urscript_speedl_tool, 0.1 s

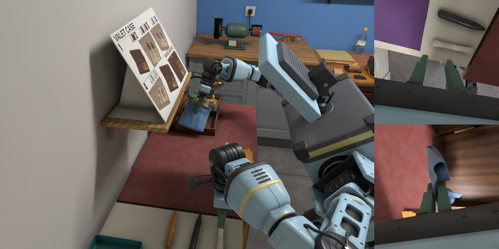R 61 684 1269, -30 92 -24, 7 27 96, 6. L 107 666 588, 1 100 -1, 15 1 99, 34. Base. Camera 818, 1 52 85, 100 -2 0

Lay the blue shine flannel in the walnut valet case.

speedl(in_tool([-0.006, 0.122, 0.081, -0.14, -0.57, 0.20]), a=5) # right
rq_move(244) # right
speedl(in_tool([0.000, 0.000, 0.000, 0.00, 0.00, 0.00]), a=5) # left
rq_move(176) # left
set_base([0.000, 0.000, 0.00])
